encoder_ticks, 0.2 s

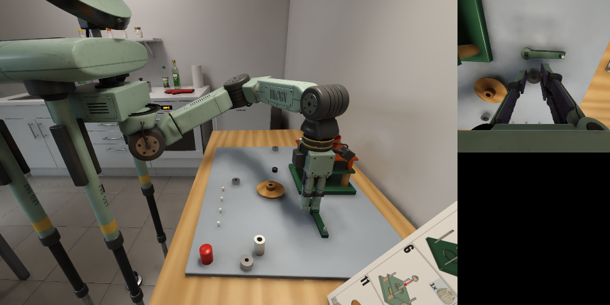R joints -29 110 85 94 70 93 -69, 713 -183 78, 0 0 -100, 5 -100 0, 26. Torso joints 610. Base. Camera 551 -617 429, -7 89 -45, 100 6 -4
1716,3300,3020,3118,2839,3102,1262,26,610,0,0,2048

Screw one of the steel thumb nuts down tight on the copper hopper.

1686,3326,3000,3094,2815,3133,1020,18,611,0,0,2048
